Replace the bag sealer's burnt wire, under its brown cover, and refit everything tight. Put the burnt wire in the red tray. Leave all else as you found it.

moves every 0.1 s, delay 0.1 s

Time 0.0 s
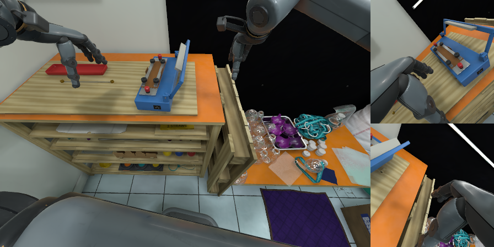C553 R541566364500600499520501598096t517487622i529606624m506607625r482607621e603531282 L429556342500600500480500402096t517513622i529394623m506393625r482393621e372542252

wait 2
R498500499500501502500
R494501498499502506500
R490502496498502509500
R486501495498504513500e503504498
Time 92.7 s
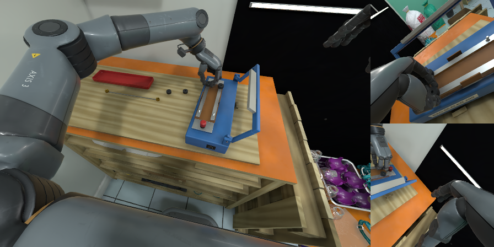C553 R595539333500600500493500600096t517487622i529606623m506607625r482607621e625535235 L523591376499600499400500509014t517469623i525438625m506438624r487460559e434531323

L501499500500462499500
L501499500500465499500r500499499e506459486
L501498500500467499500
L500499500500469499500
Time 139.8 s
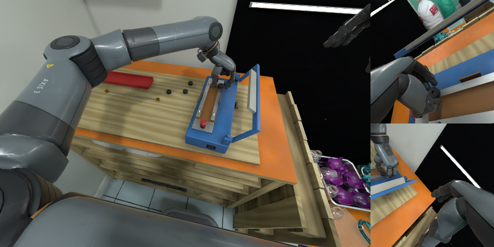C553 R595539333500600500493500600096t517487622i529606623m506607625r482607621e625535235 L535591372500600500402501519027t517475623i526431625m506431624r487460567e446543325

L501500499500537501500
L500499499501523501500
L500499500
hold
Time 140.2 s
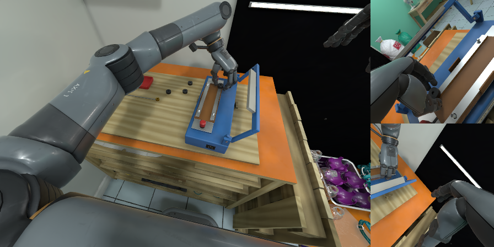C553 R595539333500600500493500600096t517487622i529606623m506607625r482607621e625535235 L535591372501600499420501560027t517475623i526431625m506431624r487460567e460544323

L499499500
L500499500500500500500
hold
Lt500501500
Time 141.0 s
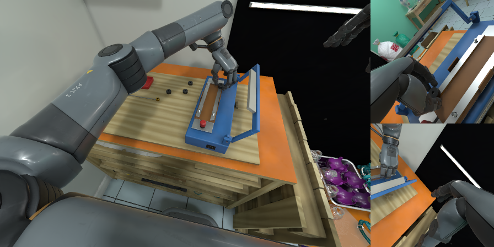C553 R595539333500600500493500600096t517487622i529606623m506607625r482607621e625535235 L535591372501600500421501561022t517473623i525434625m506435624r487460567e462544323

Lt500502500m500505500
Li500505500m500499500
Lt500495499i500501499m500502499
Lt501486497i500505498m500506497r500500497
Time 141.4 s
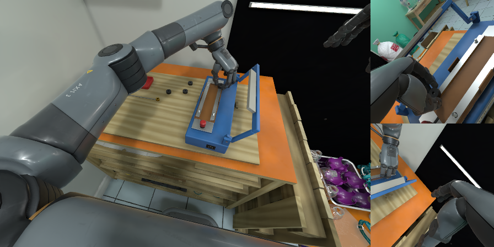C553 R595539333500600500493500600096t517487622i529606623m506607625r482607621e625535235 L535590372501600500421501561020t517474623i525438625m506437625r487460567e461544323

Lt501485496m500507497
Lt501490498m500505498r500500497
L500500500500493500500t501489497i499507498m500506498r500500497
L500500500500482500500t501488497r500500497
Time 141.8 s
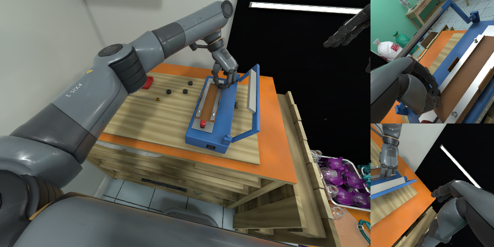C553 R595539333500600500493500600096t517487622i529606623m506607625r482607621e625535235 L535591372500600500418500558016t517471623i525438624m506438624r487460563e459544324

L500499501501468500500t501487497m500507498r500500497e454498506
L500500500500456500500r500500497
L500500500500452499500t501486496i499508498m500507497e452483498
L500500500500454499500t501484495i499509497m500508496r500499498e465473495
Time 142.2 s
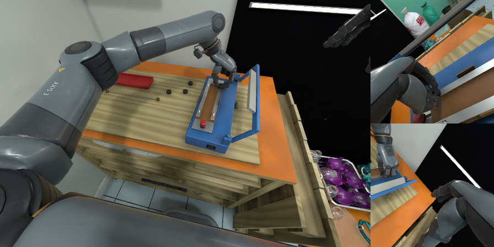C553 R595539333500600500493500600096t517487622i529606623m506607625r482607621e625535235 L536591372500600500400500503016t517470623i525438624m506439625r487460559e439541325

L500500500500457500500t502482494i499510497m500509496r500499498
L500500500500459500500
L500500500500460499500r500499499e497476495
L500500500500458499500
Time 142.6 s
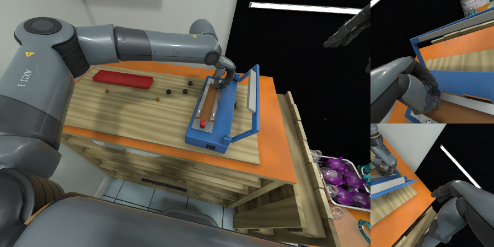C553 R595539333500600500493500600096t517487622i529606623m506607625r482607621e625535235 L535591372500600500418500443015t516470623i525438624m506438624r487459557e433529322

L501500500500455500500
L501500500500452500500e522492501
L501500500500448500500
L501500500500446500500
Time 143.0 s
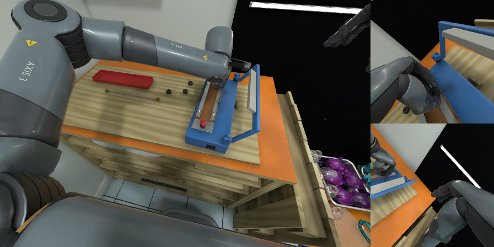C553 R595538333500600500493500600096t517487622i529606623m506607625r482607621e625535235 L536591372501600499465500406015t516470623i525438625m506438624r487458557e439526322

L501500500500445500500e547501499
L501500500500445500500
L500500500499445500500e554508493
L500500500499447500500
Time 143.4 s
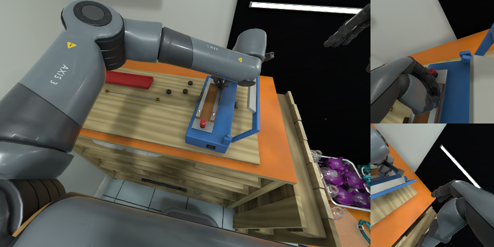C553 R595538333500600500493500600096t517487622i529606623m506607625r482607621e625535235 L536591373502600500554499416015t516470623i525439624m506439624r487458557e463527321

L501500500499456501500
L501500499499468501500t505482494r500499499
L500500499499483500500
L500500499499494500500
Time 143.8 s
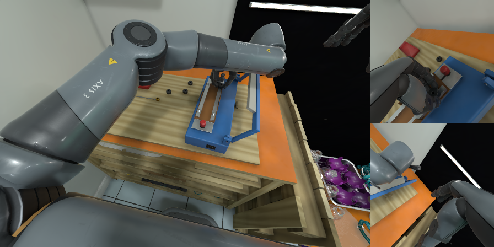C553 R595539333500600500493500600096t517487622i529606623m506607625r482607621e625535235 L536591373501600501587500451015t516470623i525439624m506439624r486457556e477533317

hold
hold
Lt502486496i499507497m500507497
L501500499500501500500t501495499i500503499m500502499
L501499500500502500500t500501500i500499500m500499500
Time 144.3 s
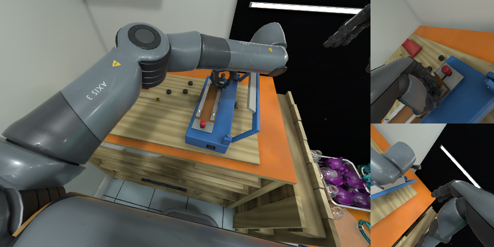C553 R595539333500600500493500600096t517487622i529606623m506607625r482607621e625535235 L536591372500600500588500452015t517470623i525438624m506438624r486457556e478533317

L501499500500504500500t500502500m500499500
L500500500500511500500t500502500i500499500m500499500
L500500500500522500500t500502500i500498500m500498500e477488507
L500500500499536499500t500503500i500497500m500497500
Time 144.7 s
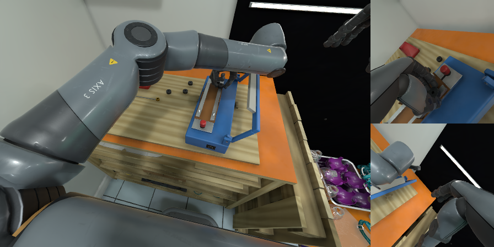C553 R595539333500600500493500600096t517487622i529606623m506607625r482607621e625535235 L536591373500600500583500445020t517472623i525436625m506436625r486457556e475532318

L500500499499548499500m500497499
L499500499500553500500t500501500i500498500r500500501e448487508
L498500499500554500500i500498500m500498500r500501505
L499500499500554500500
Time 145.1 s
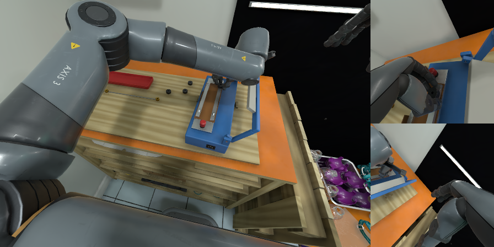C553 R595538333500600500493500600096t517487622i529606623m506607625r482607621e625535235 L536590372500600500521500402025t517475623i525433625m506433624r486457557e451525322

L500501499499554499500r500501505e456502500
L500501500499554499500r500501505
L499500501500553499500r500501505e473500497
L499499501500547499500r500501504
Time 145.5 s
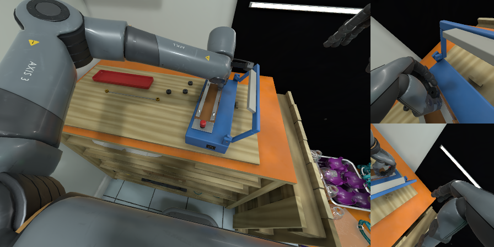C553 R595539333500600500493500600096t517487622i529606623m506607625r482607621e625535235 L536591371500600499443499418026t517475623i525432625m506432625r487459564e436526322

L499498501500542499500
L500500501500539499500
L500500501500540500500e505536507
L500500500500541500500e513549508
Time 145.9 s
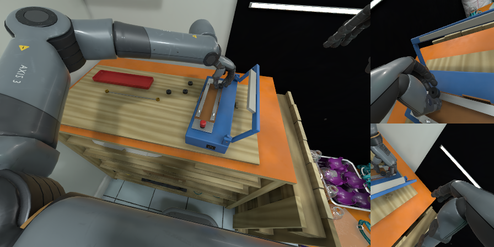C553 R595539333500600500493500600096t517487622i529606623m506607625r482607621e625535235 L536591372500600500405500468026t517475623i525432625m506432625r487460567e435534323

Re500500500 L499501502500545500500e529544506
L499501502500550501500
L500501500500547501500
L501500499500537500500
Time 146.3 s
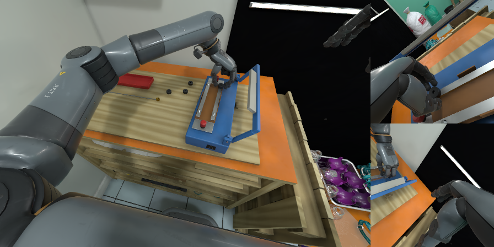C553 R595539333500600500493500600096t517487622i529606623m506607625r482607621e625535235 L535591372500600500404500528026t517474623i525432625m506432625r487460567e447546325

L500499499500523500500
L499499499501510501500
Lt500501501
hold
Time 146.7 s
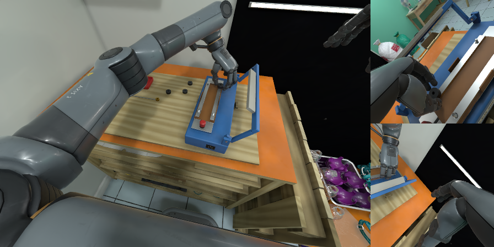C553 R595539333500600500493500600096t517487622i529606623m506607625r482607621e625535235 L535591372501600499422501562027t517475623i525432625m506432625r487460567e462545323

Lt500500501i500501500m500501500
Lt500494500i499506500m500505500
Lt500493500
Lt500493500i499506500m500505500
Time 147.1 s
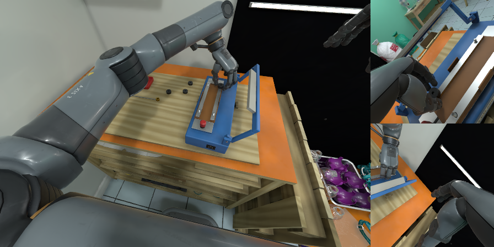C553 R595539333500600500493500600096t517487622i529606623m506607625r482607621e625535235 L535591372500600500421500562022t517473624i525435625m506434625r487460567e462545323

Lt500499499i499506500m500505500
Lt500494498i500503499m500502499
Lt501486496i500506498m500505498r500500498
Lt502478493i499508496m500507496r500500497
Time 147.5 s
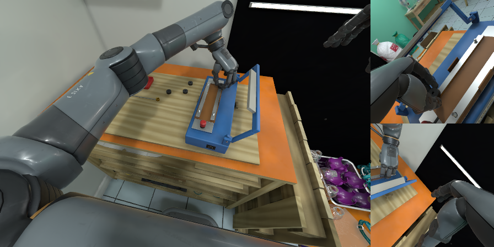C553 R595539333500600500493500600096t517487622i529606623m506607625r482607621e625535235 L535591372500600500421500562018t517472624i525438625m506437625r487460567e462545323

Lt502477493i499509497m500508496
L500499500500492500500i499510497m500509496r500500497
L500499500500481500500r500500497
L500499500500468500500r500500497e452501504
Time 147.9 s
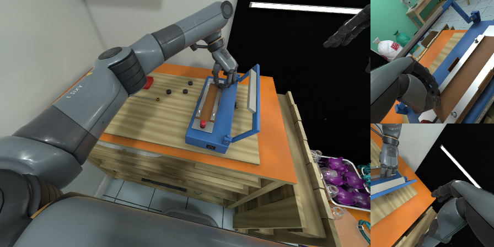C553 R595539333500600500493500600096t517487622i529606623m506607625r482607621e625535235 L535591372500600500416500555015t516470624i525438625m506437624r487460563e455546324

L500499500500455500500t503479493r500500497
L500499500500451499500
L500499500500453499500r500499497
L501499500500455500500
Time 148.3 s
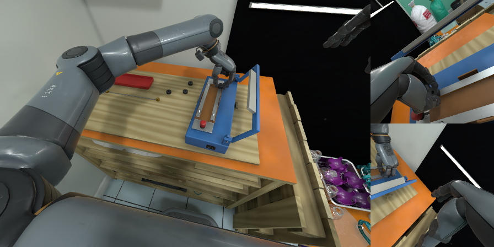C553 R595539333500600500493500600096t517487622i529606623m506607625r482607621e625535235 L535591372500600499400500493015t516469624i525438625m506437624r487460559e435544324

L501500500500456500500
L500500500500457499500r500499499
L500500500500454500500
L501500500500448500500
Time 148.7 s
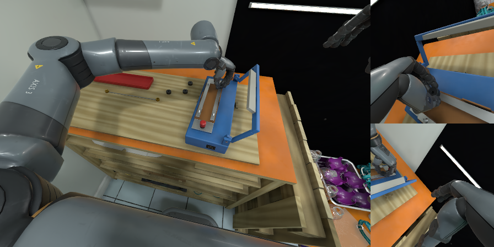C553 R595539333500600500493500600096t517487622i529606623m506607625r482607621e625535235 L535591372500600499426500433015t516469624i525438625m506437624r487458557e433540323

L501500501500446500500
L500500501500446500500
L500500501500445501500e545497501
L500500501500445501500
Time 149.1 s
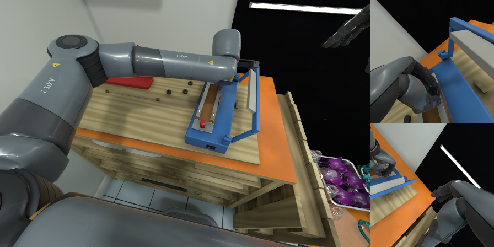C553 R595539333500600500493500600096t517487622i529606623m506607625r482607621e625535235 L536591372501600499487499401015t516469624i525438625m506437624r487458557e443540325

L500499501500446501500
L500500500500446501500e557501489
L500500500500452501500e551488484
L500500500500464500500e541483484
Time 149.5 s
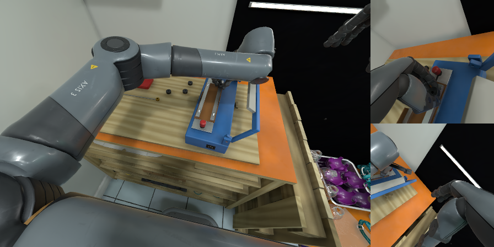C553 R595539333500600500493500600096t517487622i529606623m506607625r482607621e625535235 L536591372501600500565499424015t516469624i525438625m506437624r487458557e466540322

L500499500500478500500
L499499499500491500500e511496495
Lt504483495i499509497m500508497r500499499
Lt504482494i499510496m500509496
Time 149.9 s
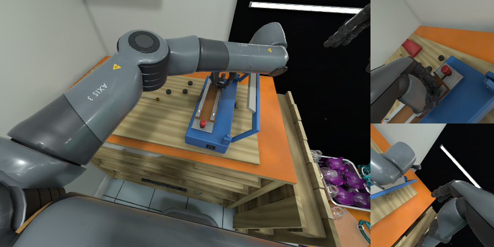C553 R595539333500600500493500600096t517487622i529606623m506607625r482607621e625535235 L536591372500600500588500452015t516469624i525438625m506437624r487458557e477535317

hold
Lt501491498i500505499m500504499
L500499500500501500500t499500500i500500501m500499500r500501501e500495499
L500499500500502500500t499501500i500499500m500499500e500493499
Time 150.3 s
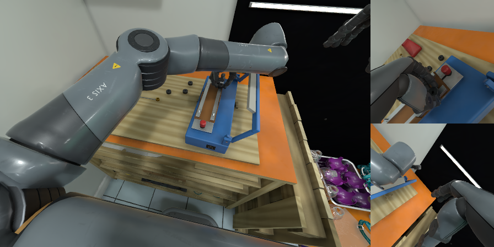C553 R595539333500600500493500600096t517487622i529606623m506607625r482607621e625535235 L536591372500600500588500452016t517470624i525438625m506437624r486457556e477535317

L500499500500502500500t500501500i500499500m500498500e499494499
L500500500500508500500t500502500i500498500m500498500e492492502
L500500499500517500500t500503500i500497500m500497500
L499500499500530500500t500504500i501495500m500496500r500501504
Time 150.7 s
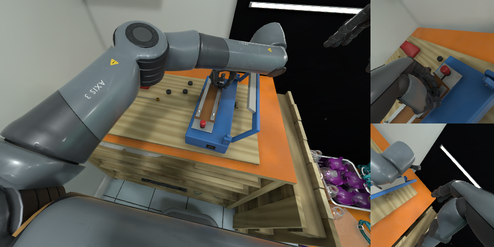C553 R595539333500600500493500600096t517487622i529606623m506607625r482607621e625535235 L536591372500600500582500443021t516472624i525435625m506434625r487458557e474531318

L499500500499544499500m500497500r500502506
L499500500499551499500i500498500m500499500r500502506
L499499499500554500500r500501505
L500499499500554500500r500500504
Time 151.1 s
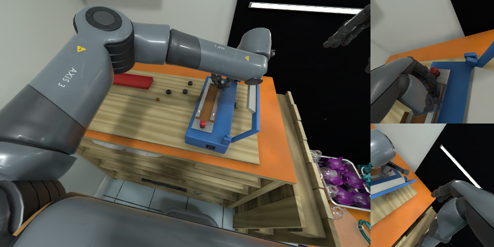C553 R595539333500600500493500600096t517487622i529606623m506607625r482607621e625535235 L536591372500600499530499405028t516475624i526431625m506431625r487460563e453527323

L500500499500555499500e453502501
L500500500500554499500t500499500
L499500500499552499500
L499499501499549499500e480504498
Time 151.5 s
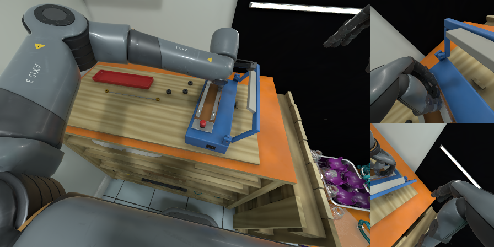C553 R595539333500600500493500600096t517487622i529606623m506607625r482607621e625535235 L536591371499600499450499413028t516475624i526431625m506431625r487460566e436529323

L500499502500544499500
L500499501500541499500
L500499501500540499500
L500500501500540499500e510536506
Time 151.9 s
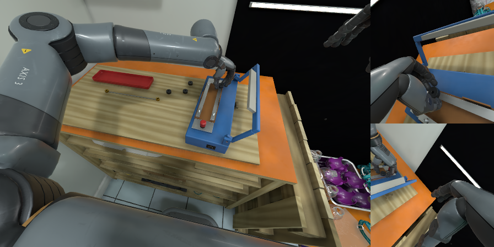C553 R595539333500600500493500600096t517487622i529606623m506607625r482607621e625535235 L535590372500600500407500463027t517475624i526431625m506431625r487460566e434533323

L500500501500542500500e522544507
L498501501500547501500
L499501501500549501500
L501500499500543500500
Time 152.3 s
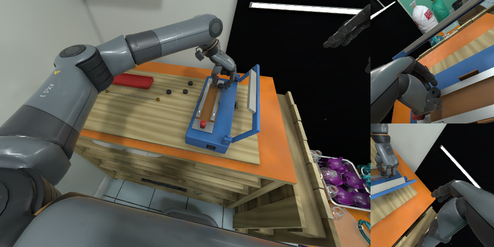C553 R595539333500600500493500600096t517487622i529606623m506607625r482607621e625535235 L535591372500600500404500528027t517475624i526431625m506431625r487460566e449546325

L501500499500531500500
L500499500501516501500
hold
hold
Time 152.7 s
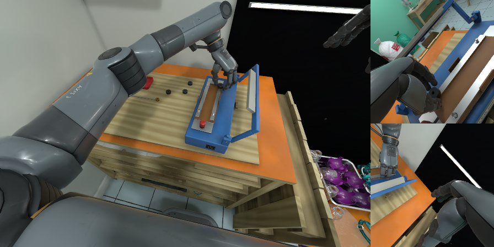C553 R595539333500600500493500600096t517487622i529606623m506607625r482607621e625535235 L535591372501600500421501562027t517475624i526431625m506431625r487460566e461545323

L499500500
hold
hold
Lt500496500i499506500m500504500
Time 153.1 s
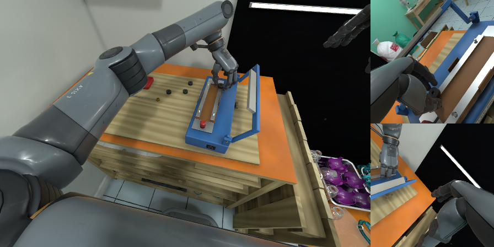C553 R595539333500600500493500600096t517487622i529606623m506607625r482607621e625535235 L535591372500600500421500561027t517475624i526431625m506431625r487460566e462545323

Lt500494500i499508500m500505500
Lt500494500i499508500m500505500
Lt500499499i499508499m500505500
Li500503499m500505500
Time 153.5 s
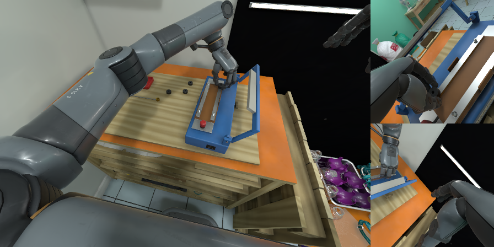C553 R595539333500600500493500600096t517487622i529606623m506607625r482607621e625535235 L535591372500600500421500561019t516472624i525437626m506436625r487460566e462545323

Lt501493498i500506498m500502499
Lt502484496i499508497m500503497r500500498
Lt502477493i499512496m500506496r500500497
L500500501500497500500t502476493i499513496m500508497
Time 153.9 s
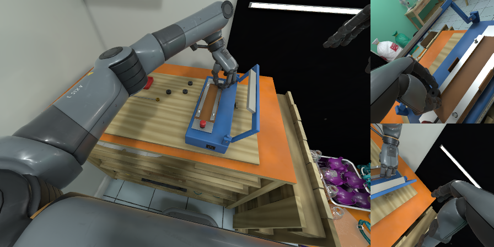C553 R595539333500600500493500600096t517487622i529606623m506607625r482607621e625535235 L535591372500600500421500561017t517472624i525438625m506438624r487460566e461545323

L500499500500487500500t502478493m500508497r500500497
L500499500500475500500r500500497e460503505
L500499501500461500500
L500499501500451499500r500500497e446492500
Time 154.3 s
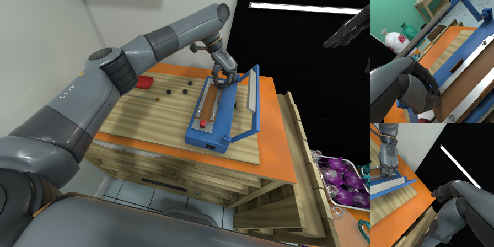C553 R595539333500600500493500600096t517487622i529606623m506607625r482607621e625535235 L535591372499600500407499538016t516470623i525439625m506437624r487460562e447546325

L500500500500451499500
L500500500500454499500
L500500500500456499500m500509496r500499498
L500500500500457500500
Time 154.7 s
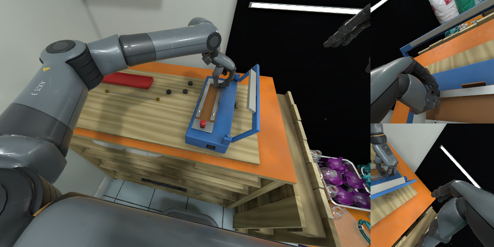C553 R595539333500600500493500600096t517487622i529606623m506607625r482607621e625535235 L535591372500600499405500468016t515470623i525439625m506437624r487460559e432540324

L500500500500456500500
L500500500500451500500t504479493r500499499
L500500500500447500500
L500500500500445500500
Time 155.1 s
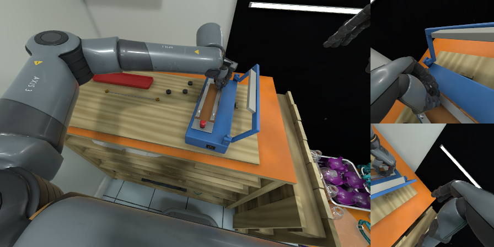C553 R595539333500600500493500600096t517487622i529606623m506607625r482607621e625535235 L536591372500600499440499420016t515470623i525439626m506437624r487459557e434538323

L500500501500445500500
L500500500500445501500e549501500
L500500500500445501500
L500500500500446501500e556504492
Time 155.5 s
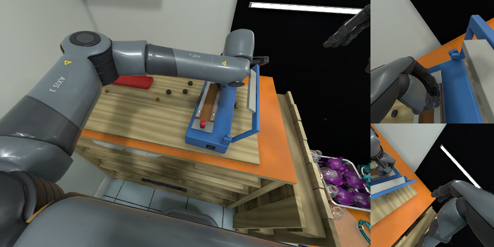C553 R595539333500600500493500600096t517487622i529606623m506607625r482607621e625535235 L536591372501600500529499404016t515470623i525439625m506437624r487458557e456539324

L500500500499449501500e554494486
L499500499500458501500t505479494r500499499e548485484
L500500499500471500500e534485485
L500499499500484500500
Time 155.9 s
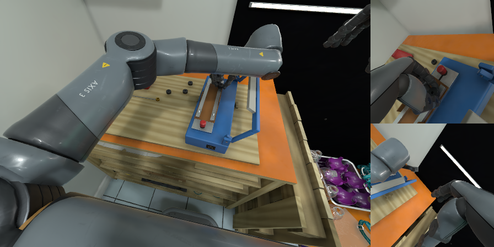C553 R595539333500600500493500600096t517487622i529606623m506607625r482607621e625535235 L536591373500600500580500440016t516470624i525439625m506437624r486458557e473536319

hold
hold
hold
L500500499500501500500t503485496i499510497m500506498
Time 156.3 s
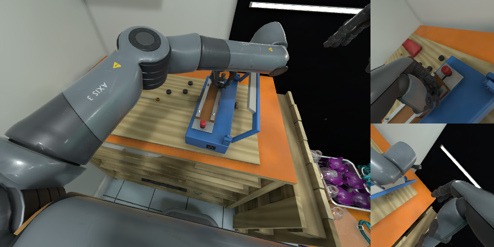C553 R595539333500600500493500600096t517487622i529606623m506607625r482607621e625535235 L536591372500600500588500452016t516470624i525439626m506437624r486457556e478534317

L500499499500502500500t501496499i500503499m500502499
Lt500501500i500499500m500499500
L500500499500503500500t500501500i500499500m500499500
L500500499500512500500t500502500i500499500m500498500
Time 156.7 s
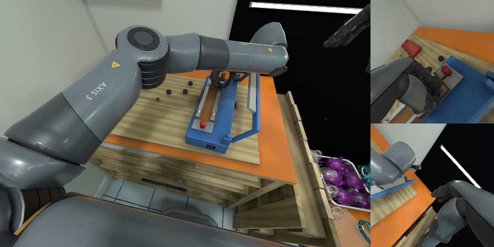C553 R595539333500600500493500600096t517487622i529606623m506607625r482607621e625535235 L536590372500600500586500450019t516472624i525436626m506435625r486457556e477534317

L500500500500522500500t500502500i500498500m500498500
L499500500500536499500t500505500i501494499m500494500r500501502e463486511
L499500500500548499500t500503500i501494499m500495500r500502506
L499499499500553500500i500496499m500498500r500502507
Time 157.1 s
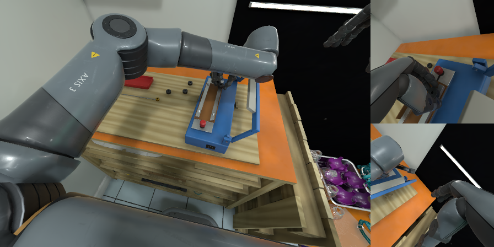C553 R595539333500600500493500600096t517487622i529606623m506607625r482607621e625535235 L536591372501600500558500419027t516475624i525432625m506431625r487458557e467531321

L499500499500554500500i500500499m500501500r500502506e449494505
L499500500499555500500r500501505
L499500500499554500500i500501500
L499500500500552499500e464503498
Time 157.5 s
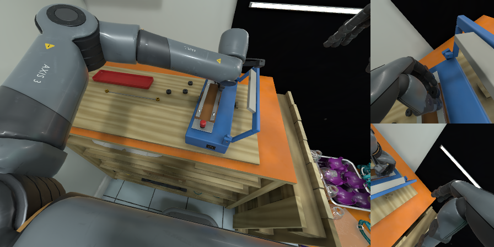C553 R595539333500600500493500600096t517487622i529606623m506607625r482607621e625535235 L536591372499600499480499402028t516476624i526431624m506431625r487460565e446528323

L499500500500552499500
L499498501500547499500e484498497
L500498502500541499500
L500499501500539499500
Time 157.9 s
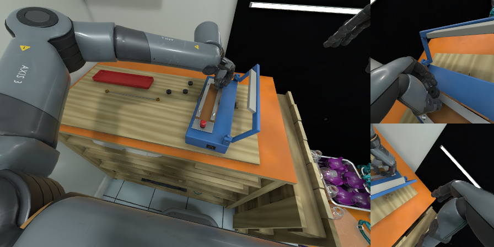C553 R595539333500600500493500600096t517487622i529606623m506607625r482607621e625535235 L535590372499600500419499441028t516476624i526431625m506431625r487460566e434529322

L501500500499540499500e505527505
L500499501500540500500t500499500e513540507
L499500501500543500500e525541507
L499501502500547500500
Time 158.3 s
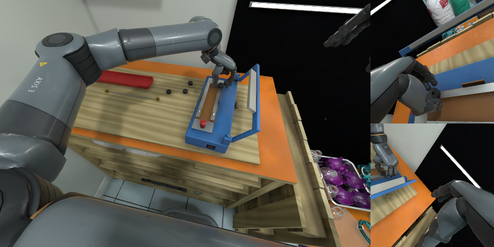C553 R595538333500600500493500600096t517487622i529606623m506607625r482607621e625535235 L536590372500600500400500497028t516475624i526431625m506431625r487460566e436539324

L500501500500547500500
L501500499500539500500
L500500499500527501500
L499499500501513501500
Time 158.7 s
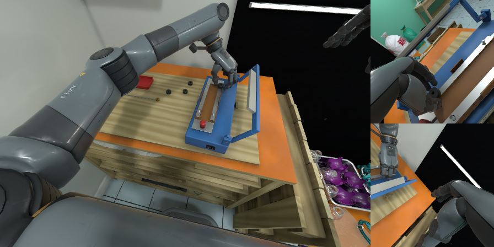C553 R595539333500600500493500600096t517487622i529606623m506607625r482607621e625535235 L535591372501600499417502556027t516475624i526431625m506431625r487460566e456546324

hold
hold
hold
Lt500494500i500505500m500504500
